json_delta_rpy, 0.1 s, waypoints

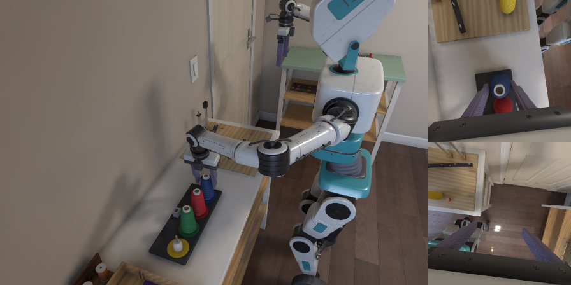R 367 -358 348, 0 0 -100, 0 -100 0, 128. L 482 373 98, 0 -17 -99, -100 -2 1, 61. Base. Camera 88 1150 947, 33 -73 -60, -92 -39 -3

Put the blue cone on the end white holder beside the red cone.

{"right": {"position": {"x": 0.2, "y": 0.0, "z": -0.3}}, "left": {"position": {"x": -0.1, "y": 0.1, "z": 0.0}, "rotation": {"roll": 0.0, "pitch": -0.4, "yaw": 0.1}, "grip": 0.53}, "base": {"forward": -0.7, "left": 0.0, "turn_left": 0.0}}
